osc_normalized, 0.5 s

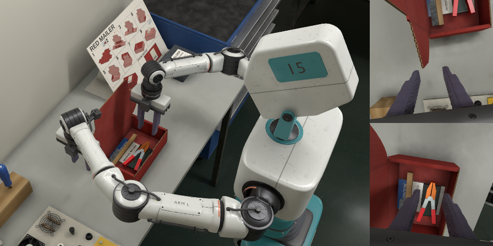R 527 -58 118, 2 10 -99, -100 0 -2, 45. L 625 193 153, 9 -11 -99, -100 2 -9, 45. Base. Camera -9 868 1477, 25 -58 -78, -89 -46 6

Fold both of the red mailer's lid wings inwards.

[0.027, -0.686, 0.135, 0.465, -0.065, 0.027, 0.30, 0.000, 0.000, 0.000, 0.000, 0.000, 0.000, 0.29, 0.000, 0.000, 0.000]
